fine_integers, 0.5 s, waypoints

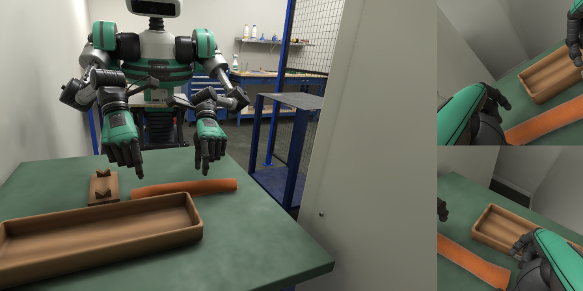R 658 -82 946, -2 22 -97, 100 3 -1, 38, tips 15 10 124, 15 83 125, 6 43 74, -10 40 66, -21 39 60. L 653 72 926, 28 -14 -95, -96 -5 -28, 40, tips 15 -8 125, 15 -82 125, 6 -43 74, -10 -40 67, -21 -39 60. Base. Camera 1201 -55 1215, -89 28 -37, 28 96 5
65757,-8199,94601,-20603,-21266,-2195,3784,1481,1018,12440,1487,8265,12529,623,4339,7433,-1007,4014,6621,-2117,3944,5960,65329,7187,92649,-21560,21025,-4638,4003,1501,-773,12468,1523,-8223,12539,638,-4330,7440,-1013,-4031,6659,-2146,-3907,5988,0,0,0

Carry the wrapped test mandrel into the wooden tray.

66188,-2792,93047,-20506,-20607,-2991,2646,1525,1598,12437,1532,7517,12537,618,4366,7411,-1013,4011,6602,-2129,3951,5904,66272,9375,92839,-23470,23478,-3564,3161,1497,-1514,12470,1518,-7826,12552,639,-4430,7440,-1028,-4000,6653,-2119,-3905,5983,-5,-1,7
